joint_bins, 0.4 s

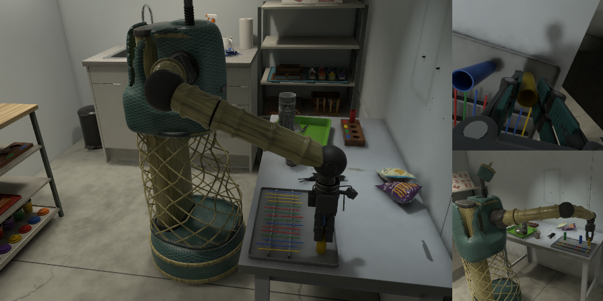R joints 115 62 43 81 -74 -68 -1, 775 -617 78, 1 0 -100, 22 -98 1, 26. Torso joints 592. Base. Camera 874 -1502 778, -37 82 -45, 92 39 -4

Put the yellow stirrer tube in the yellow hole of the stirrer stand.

131 128 128 129 128 125 128 57 128 128 128 128
